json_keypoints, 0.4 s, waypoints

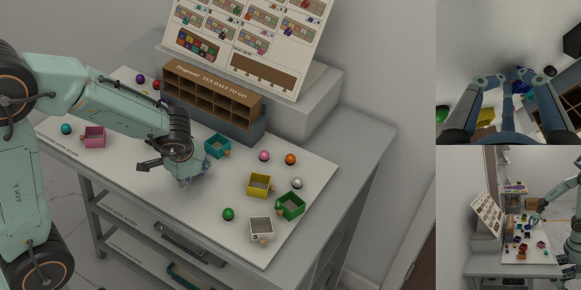R 370 -42 830, 39 15 -91, 84 36 42, 5, tips 0 -5 145, 11 5 146, -14 7 146. Base. Camera -250 -589 1732, 57 43 -70, 63 -78 3
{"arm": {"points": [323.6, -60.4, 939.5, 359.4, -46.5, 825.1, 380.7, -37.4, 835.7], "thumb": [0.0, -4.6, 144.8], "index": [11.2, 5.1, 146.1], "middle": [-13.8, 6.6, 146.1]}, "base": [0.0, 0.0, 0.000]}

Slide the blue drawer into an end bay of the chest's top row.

{"arm": {"points": [323.0, -59.5, 951.7, 361.0, -44.7, 838.4, 377.7, -37.6, 846.7], "thumb": [0.0, -2.8, 143.9], "index": [3.3, 2.5, 142.4], "middle": [-5.8, 3.9, 142.3]}, "base": [-0.2, 0.0, 0.000]}
